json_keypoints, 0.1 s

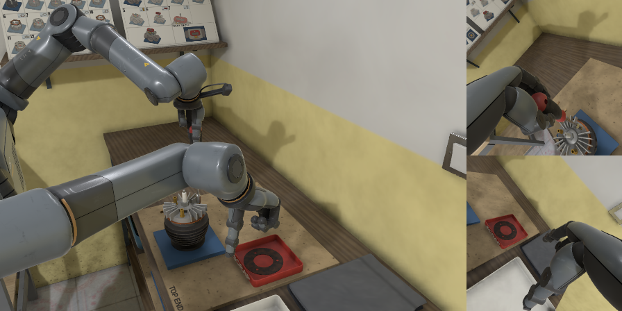R 517 -340 283, 0 1 -100, 94 35 0, 71, tips 17 -13 122, 29 105 124, 6 43 74, -13 40 66. L 549 17 349, 0 1 -100, -30 -95 -1, 25, tips 17 -27 123, 26 -69 125, 6 -68 124, -14 -42 57. Base. Camera 223 -862 738, 40 81 -43, 89 -45 -2
{"right": {"points": [517.8, -341.0, 403.3, 475.0, -355.7, 283.3, 560.0, -324.4, 283.3], "thumb": [16.5, -13.0, 121.8], "index": [28.9, 104.6, 124.0], "middle": [5.6, 43.4, 74.4], "ring": [-13.1, 40.1, 66.3]}, "left": {"points": [549.3, 16.4, 468.8, 541.9, -4.1, 348.7, 555.6, 38.6, 348.9], "thumb": [16.6, -27.2, 122.7], "index": [25.6, -69.4, 124.8], "middle": [5.6, -67.8, 124.0], "ring": [-13.5, -42.3, 57.0]}, "base": [0.0, 0.0, 0.000]}

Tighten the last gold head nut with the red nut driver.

{"right": {"points": [517.1, -340.3, 403.6, 474.4, -355.2, 283.5, 559.4, -323.8, 283.6], "thumb": [16.6, -13.0, 121.8], "index": [28.8, 105.0, 124.2], "middle": [5.6, 43.5, 74.5], "ring": [-13.3, 40.1, 66.0]}, "left": {"points": [549.0, 17.1, 468.6, 539.0, 6.6, 348.6, 557.6, 29.0, 348.6], "thumb": [21.1, -60.2, 110.2], "index": [24.1, -50.4, 118.8], "middle": [5.6, -52.9, 117.9], "ring": [-13.3, -41.8, 57.0]}}
